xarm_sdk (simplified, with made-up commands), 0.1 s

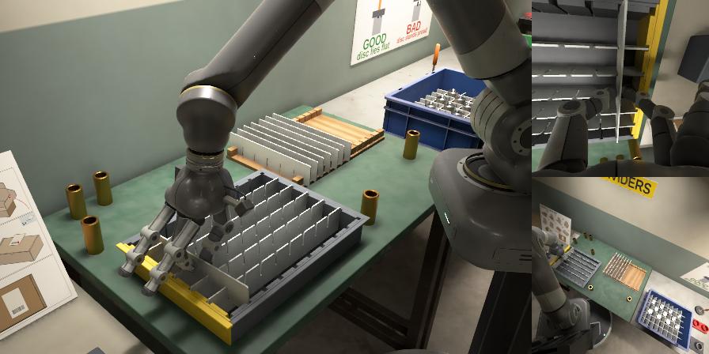R 589 141 932, 9 10 -99, 62 78 13, 10, tips 0 -18 175, 30 124 157, 0 15 178, -30 125 157. Base. Camera 433 822 1501, 5 -86 -51, -100 -7 2
arm.set_servo_cartesian([588.5, 141.5, 931.6, 172.5, 0.3, 141.4])
arm.set_gripper_position(54)
arm.move_thumb(0.0, -18.1, 175.5)
arm.move_index(30.3, 124.4, 157.2)
arm.move_middle(0.0, 14.8, 178.2)
arm.move_ring(-30.3, 124.7, 156.9)
base.move(0.0, 0.0, 0.0)

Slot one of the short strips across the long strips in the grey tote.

arm.set_servo_cartesian([588.5, 141.5, 931.4, 172.6, 0.3, 141.5])
arm.set_gripper_position(8)
arm.move_thumb(0.0, -14.9, 175.5)
arm.move_index(30.3, 124.5, 157.0)
arm.move_middle(0.0, 9.8, 178.2)
arm.move_ring(-30.3, 124.8, 156.8)
base.move(0.1, 0.0, 0.0)
